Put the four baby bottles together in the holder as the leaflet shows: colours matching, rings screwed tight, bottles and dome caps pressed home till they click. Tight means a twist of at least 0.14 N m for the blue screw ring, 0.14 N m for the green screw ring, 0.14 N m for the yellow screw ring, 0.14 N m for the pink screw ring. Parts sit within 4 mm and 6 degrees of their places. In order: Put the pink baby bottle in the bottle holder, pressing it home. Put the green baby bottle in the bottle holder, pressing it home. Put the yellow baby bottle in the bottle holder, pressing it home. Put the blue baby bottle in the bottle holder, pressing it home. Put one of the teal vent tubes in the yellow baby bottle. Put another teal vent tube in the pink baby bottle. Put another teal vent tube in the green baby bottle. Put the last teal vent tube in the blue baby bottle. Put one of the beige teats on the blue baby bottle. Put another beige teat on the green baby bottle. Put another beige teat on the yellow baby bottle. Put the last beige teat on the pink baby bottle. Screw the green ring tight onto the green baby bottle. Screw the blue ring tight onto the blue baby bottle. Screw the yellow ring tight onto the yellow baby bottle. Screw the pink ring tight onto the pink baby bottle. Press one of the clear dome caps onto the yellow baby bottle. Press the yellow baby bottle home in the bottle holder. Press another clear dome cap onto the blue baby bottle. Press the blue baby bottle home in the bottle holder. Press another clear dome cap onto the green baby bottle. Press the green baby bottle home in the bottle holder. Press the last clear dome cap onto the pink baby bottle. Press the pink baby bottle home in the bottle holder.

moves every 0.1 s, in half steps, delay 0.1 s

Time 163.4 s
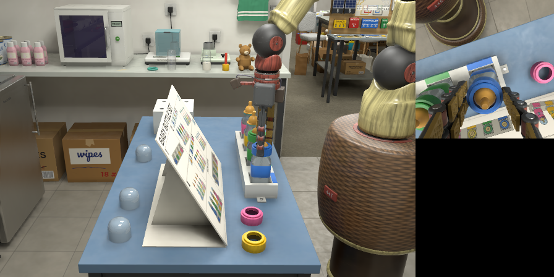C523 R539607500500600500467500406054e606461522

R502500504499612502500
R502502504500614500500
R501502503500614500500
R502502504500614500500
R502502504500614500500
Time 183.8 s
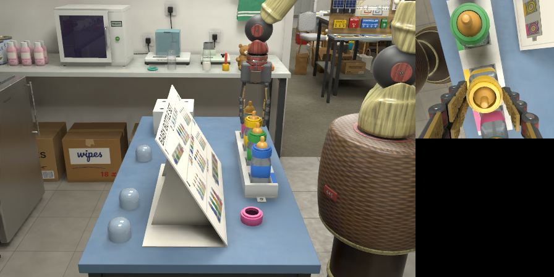C523 R538607553500600500402500519054e607461537

R504502501500604500500
R503502499500616500500
R504502498500618500500
R504502498499618502500
R504502498499618502500
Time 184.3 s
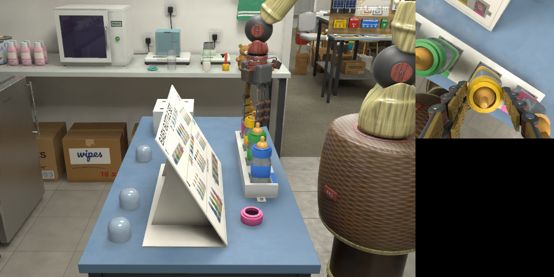C523 R539607553500600500451500587054e607461537

R503502499499618502500
R503502499500618500500
R503502499500618500500
R504502498499620502500
R503502499499620502500
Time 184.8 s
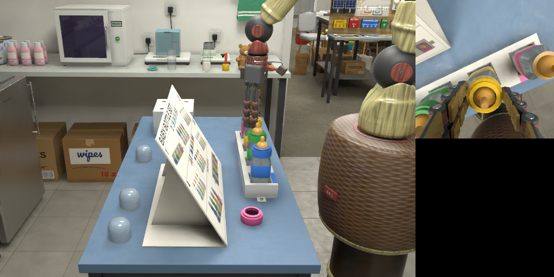C523 R539607552500600500547499588054e607461537

R503502499499618502500
R501502498500618500500
R501502498500618500500
R501502498499618502500
R503502499499618502500
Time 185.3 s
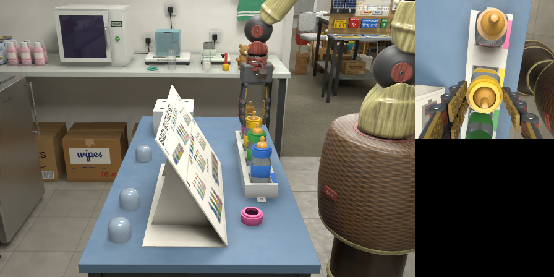C523 R538607552501600501600499506054e607461537

R503502499499618502500
R501502498499620502500
R503502499499620502500
R503502499499612502513
R503502499499582502500
